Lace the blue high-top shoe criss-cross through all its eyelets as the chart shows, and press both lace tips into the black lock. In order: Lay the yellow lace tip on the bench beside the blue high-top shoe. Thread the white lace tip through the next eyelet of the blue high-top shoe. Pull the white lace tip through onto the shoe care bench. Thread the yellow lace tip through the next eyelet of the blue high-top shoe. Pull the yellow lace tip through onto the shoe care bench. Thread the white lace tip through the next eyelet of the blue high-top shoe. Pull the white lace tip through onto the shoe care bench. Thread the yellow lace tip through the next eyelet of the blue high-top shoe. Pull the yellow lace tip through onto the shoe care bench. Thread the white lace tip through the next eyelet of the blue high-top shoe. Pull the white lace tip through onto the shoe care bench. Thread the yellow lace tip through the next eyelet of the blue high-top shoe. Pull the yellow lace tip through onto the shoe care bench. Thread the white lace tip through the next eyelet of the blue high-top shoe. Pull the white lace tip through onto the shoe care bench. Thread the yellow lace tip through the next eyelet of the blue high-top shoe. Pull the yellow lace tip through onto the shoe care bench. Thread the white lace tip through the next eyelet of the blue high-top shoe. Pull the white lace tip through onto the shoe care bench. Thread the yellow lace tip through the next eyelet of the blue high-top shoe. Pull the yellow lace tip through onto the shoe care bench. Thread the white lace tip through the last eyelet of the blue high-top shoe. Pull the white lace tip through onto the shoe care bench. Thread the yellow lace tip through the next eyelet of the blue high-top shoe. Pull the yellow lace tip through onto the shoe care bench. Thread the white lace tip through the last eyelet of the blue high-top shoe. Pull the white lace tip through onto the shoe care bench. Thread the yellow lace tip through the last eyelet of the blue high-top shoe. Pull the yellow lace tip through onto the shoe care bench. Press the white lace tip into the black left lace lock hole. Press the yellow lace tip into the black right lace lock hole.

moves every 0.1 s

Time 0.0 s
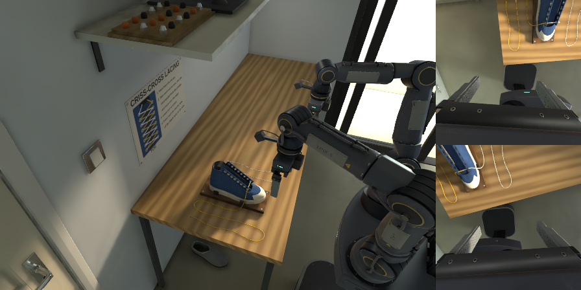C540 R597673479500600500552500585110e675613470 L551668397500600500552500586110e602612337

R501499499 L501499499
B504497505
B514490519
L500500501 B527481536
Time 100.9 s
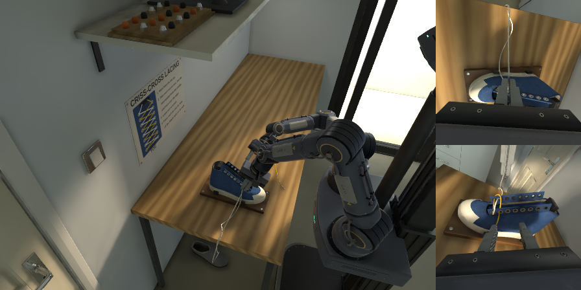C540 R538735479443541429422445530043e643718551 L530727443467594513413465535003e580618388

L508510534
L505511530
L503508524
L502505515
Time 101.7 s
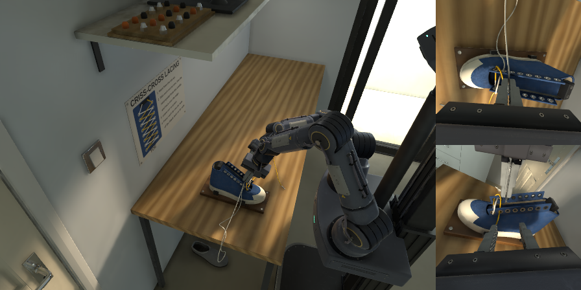C540 R538735479443542429422445530043e643718551 L532732458467593513413464534003e580622402

hold
hold
hold
hold
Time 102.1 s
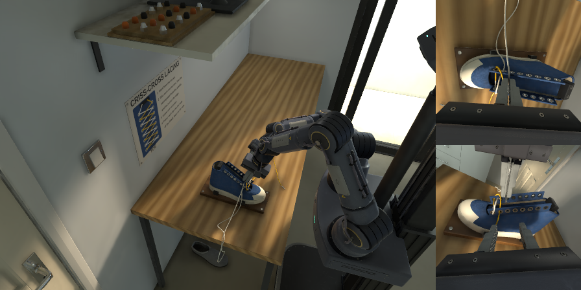C540 R538735479443541429422445530043e643718551 L532732458467593513413464534003e580622402

hold
hold
hold
hold
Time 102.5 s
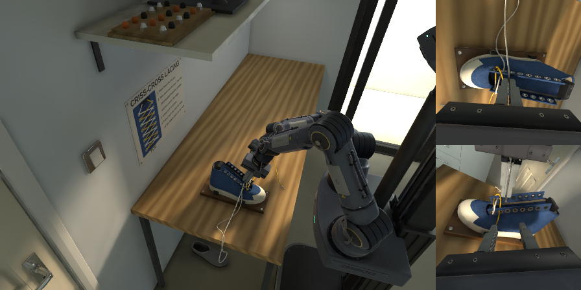C540 R538735479443541429422445530043e643718551 L532732458467593513413464534003e580622402

hold
hold
hold
hold
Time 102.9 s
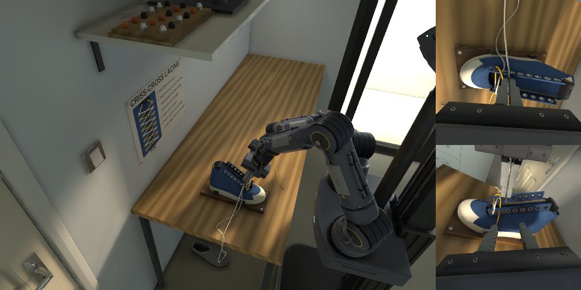C540 R538735479443541429422445530043e643718551 L532732458467593513413464534003e580622402

hold
hold
hold
hold
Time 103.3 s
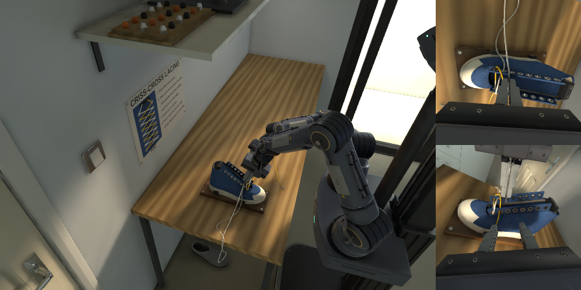C540 R538735479443541429422445530043e643718551 L532732458467593513413464534003e580622402

hold
hold
hold
hold
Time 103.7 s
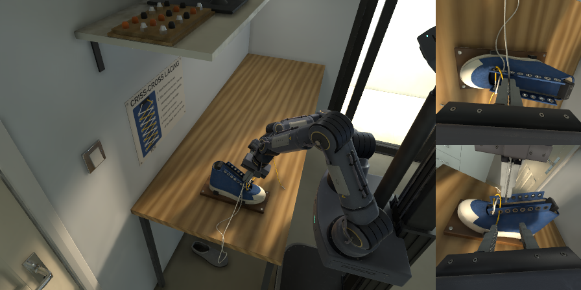C540 R538735479443541429422445530043e643718551 L532732458467593513413464534003e580622402

hold
hold
hold
hold
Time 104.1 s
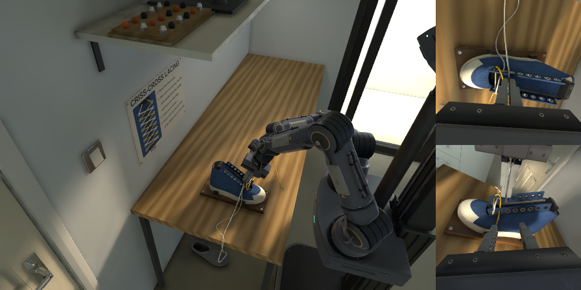C540 R538735479443541429422445530043e643718551 L532732458467593513413464534003e580622402

hold
hold
hold
R500499499500500501494 L500501500
L499502500
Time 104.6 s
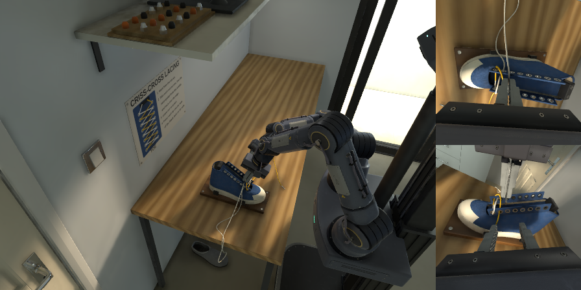C540 R538735479442541429423444530043e643718551 L532732459467593513413464534003e580622402

R501499499500500500500 L497504501
L496505501
R501499498500500500494 L496507502
L496506502
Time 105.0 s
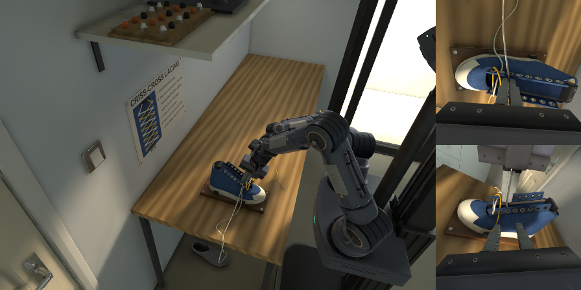C540 R538735479442541429423444530031e643718551 L531735460467593513413465534003e578624404

R500499499500500500494 L497505501
R500500498 L498503500
R499500495500500500494
R497501491
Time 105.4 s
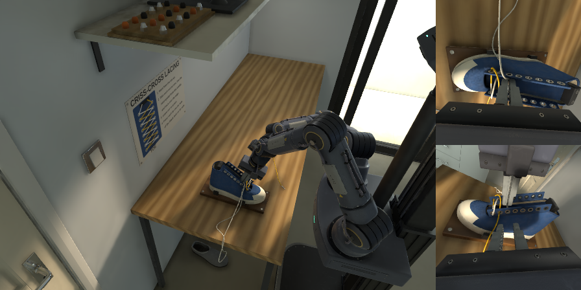C540 R537735478443541429423444531019e643718551 L530736460467593513413464534003e577625405

R494501486501499501495e487502498 L501499500e497501499
R492502482e483502498 L501499502e497501500
R492501482 L502499504e498502502
R495500486 L503500505
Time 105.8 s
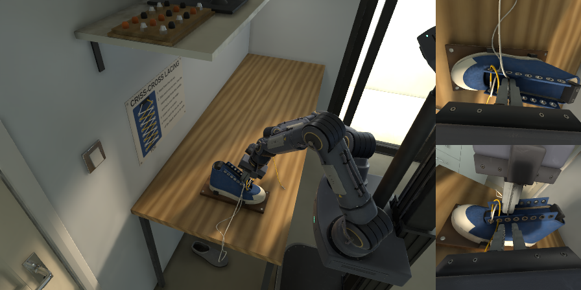C540 R534736472443541429423444529014e637718551 L530736462467593513413464534003e577625405

R497500490 L504500506
R498499493 L504499506
L503499505
L502499503
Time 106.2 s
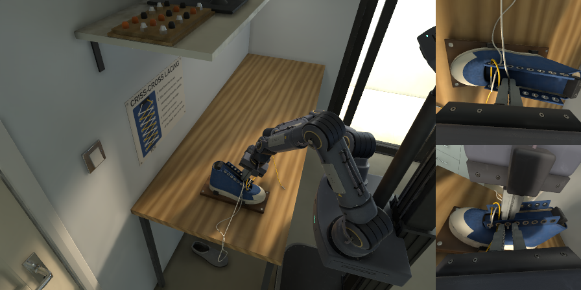C540 R533736470443541429423444529014e634717551 L531736464467593513413465534003e577626407

hold
L501499500
R501499498500500500495
hold
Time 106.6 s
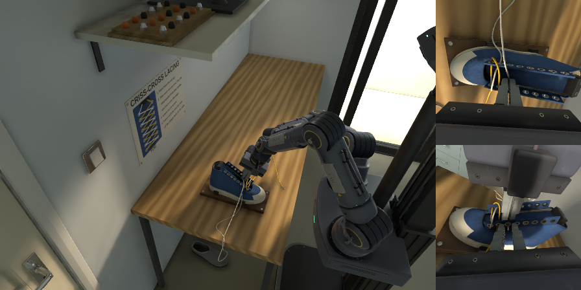C540 R533736470443541429423444530014e634717551 L531736465467593513413464534003e577626408

hold
hold
R500500499500500500497
hold
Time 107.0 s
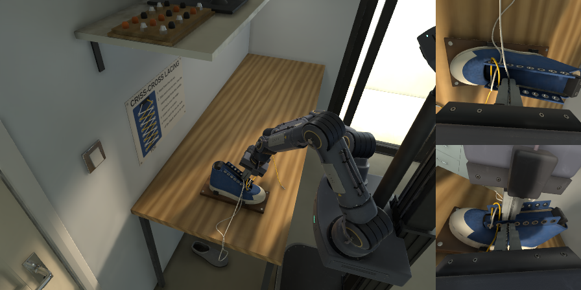C540 R533736470443541429423444530003e634717551 L531736465467593513413464534003e577626408

hold
hold
R501499499500500500497
hold
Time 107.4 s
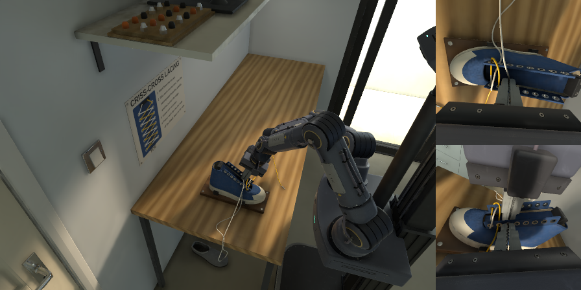C540 R533736470443541429423444530003e634717550 L531736465467593513413464534003e577626408

hold
R501499499500500500504
hold
L501499499500500500510
hold
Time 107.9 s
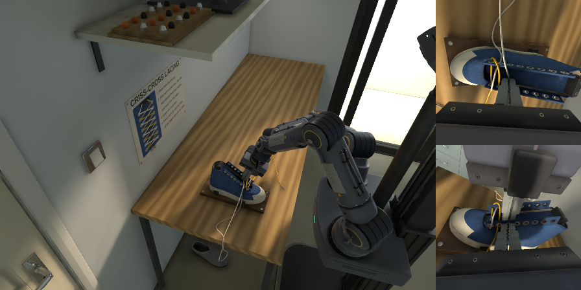C540 R533736470443541429423444530003e634717551 L531736465467593513413464534003e577626408

hold
R500500499
hold
hold
